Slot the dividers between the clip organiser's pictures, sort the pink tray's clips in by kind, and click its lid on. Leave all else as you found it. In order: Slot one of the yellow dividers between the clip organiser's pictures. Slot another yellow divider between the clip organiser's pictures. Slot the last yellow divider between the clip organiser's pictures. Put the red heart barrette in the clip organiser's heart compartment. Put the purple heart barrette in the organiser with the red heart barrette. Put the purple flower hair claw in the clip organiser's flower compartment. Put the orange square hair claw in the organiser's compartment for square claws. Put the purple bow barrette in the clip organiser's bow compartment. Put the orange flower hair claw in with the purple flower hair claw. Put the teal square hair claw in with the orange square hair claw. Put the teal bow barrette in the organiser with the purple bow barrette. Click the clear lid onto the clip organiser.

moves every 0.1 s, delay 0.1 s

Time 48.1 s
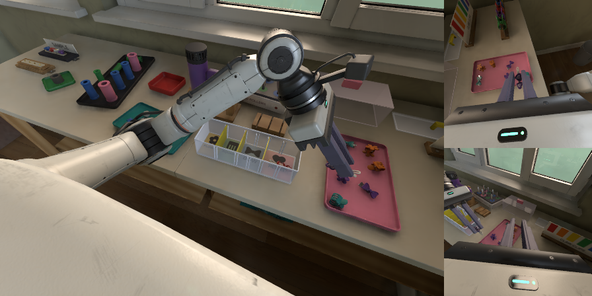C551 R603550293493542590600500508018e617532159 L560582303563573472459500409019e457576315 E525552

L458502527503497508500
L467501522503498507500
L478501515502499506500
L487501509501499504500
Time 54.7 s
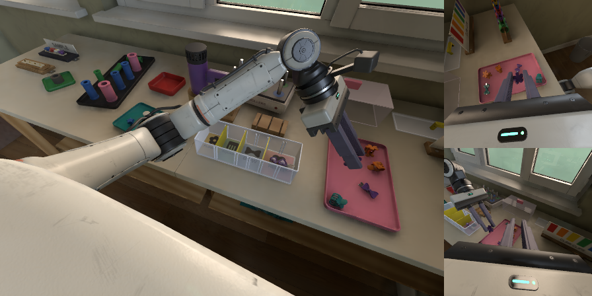C551 R603550293493542590600500508018e617532159 L571583309561570463448500415028e466573315 E525552

L453497516500497502500
L452500516501497503500
L451501517501497504500
L451502517502498505500
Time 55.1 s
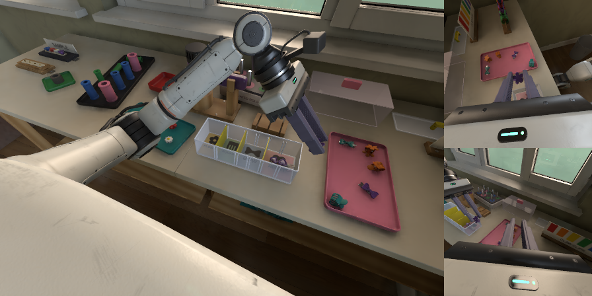C551 R603550293493542590600500508018e617532159 L548581317562572468453500412028e446575318 E525552

L451502517502498506500
L451501517503497507500
L451501518503497508500
L451502518504497509500e465486502
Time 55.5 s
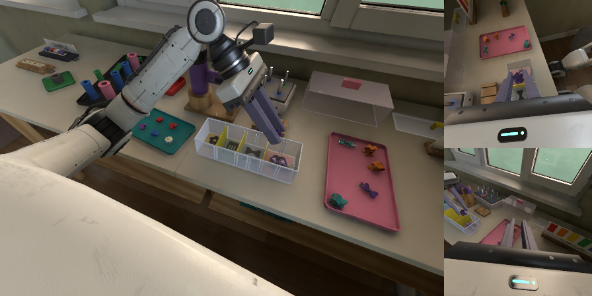C551 R603550293493542590600500508018e617532159 L529581324557577473457500410028e434573318 E525552

L450502517504497509500e460478502
L451502517504497510500e462477500
L454501516504497510500e465474499
L465501513503498508500e475479499
